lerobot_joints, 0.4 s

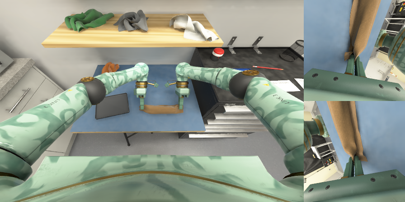R joints 76 17 -105 52 152 -120 -16, 422 -174 840, -67 -1 -74, 74 0 -67, 5. L joints 71 -1 -92 36 148 -128 -6, 420 58 840, -67 0 -74, -74 0 67, 4. Torso joints 359. Base. Head 0 58. Camera 128 0 1381, 53 0 -85, 0 -100 0
{"right_j1.pos": 76.4, "right_j2.pos": 17.2, "right_j3.pos": -105.0, "right_j4.pos": 52.4, "right_j5.pos": 152.1, "right_j6.pos": -119.8, "right_j7.pos": -15.7, "right_grip.pos": 4, "left_j1.pos": 70.7, "left_j2.pos": -1.2, "left_j3.pos": -92.4, "left_j4.pos": 35.7, "left_j5.pos": 148.2, "left_j6.pos": -128.3, "left_j7.pos": -6.4, "left_grip.pos": 4, "t1.pos": 359.4, "forward.pos": 0.0, "left.pos": 0.0, "turn_left.pos": 0.0, "pan.pos": -0.1, "tilt.pos": 58.0}

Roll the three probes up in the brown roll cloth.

{"right_j1.pos": 77.8, "right_j2.pos": 19.0, "right_j3.pos": -104.7, "right_j4.pos": 55.8, "right_j5.pos": 151.3, "right_j6.pos": -118.9, "right_j7.pos": -14.7, "right_grip.pos": 30, "left_j1.pos": 71.8, "left_j2.pos": 2.4, "left_j3.pos": -92.1, "left_j4.pos": 42.8, "left_j5.pos": 146.7, "left_j6.pos": -125.9, "left_j7.pos": -4.8, "left_grip.pos": 29, "t1.pos": 359.2, "forward.pos": -0.1, "left.pos": 0.0, "turn_left.pos": 0.0, "pan.pos": -0.1, "tilt.pos": 58.0}
